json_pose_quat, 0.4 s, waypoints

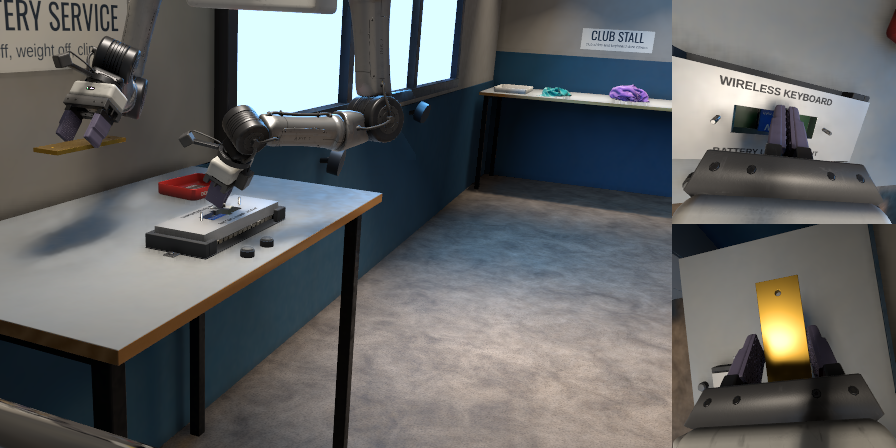R 448 -176 211, 64 -6 -76, -10 -99 0, 54. L 262 13 75, -20 -44 -87, -98 6 19, 3. Base. Camera 1587 646 442, -93 -26 -27, -29 96 5
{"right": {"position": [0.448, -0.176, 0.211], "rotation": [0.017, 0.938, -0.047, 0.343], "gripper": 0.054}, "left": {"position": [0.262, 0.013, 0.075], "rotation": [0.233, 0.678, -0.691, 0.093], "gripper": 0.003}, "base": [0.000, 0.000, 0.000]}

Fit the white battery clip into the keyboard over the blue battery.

{"right": {"position": [0.447, -0.176, 0.213], "gripper": 0.044}, "left": {"position": [0.264, 0.011, 0.068], "rotation": [0.235, 0.681, -0.688, 0.088], "gripper": 0.000}}
